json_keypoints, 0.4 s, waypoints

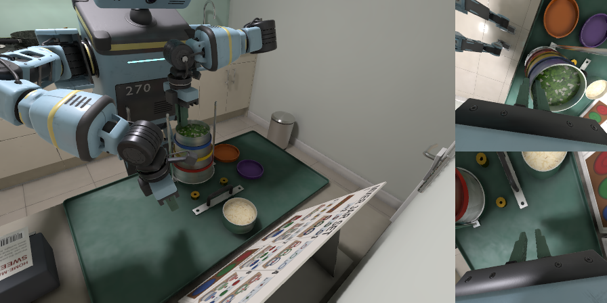R 574 -154 99, 4 24 -97, 99 -15 0, 18. L 358 -3 193, 2 1 -100, 98 19 2, 10. Base. Camera 953 -313 572, -60 53 -59, 61 79 9
{"right": {"points": [569.6, -182.2, 215.4, 555.1, -150.9, 98.9, 592.7, -156.5, 98.9]}, "left": {"points": [355.7, -3.9, 312.5, 372.3, 0.1, 192.8, 343.2, -5.5, 192.3]}, "base": [0.0, 0.0, 0.000]}

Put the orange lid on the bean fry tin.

{"right": {"points": [569.9, -182.0, 215.4, 555.4, -150.7, 99.0, 593.0, -156.4, 99.0]}, "left": {"points": [355.4, -4.0, 315.6, 376.2, 0.8, 196.0, 339.1, -6.3, 195.2]}}
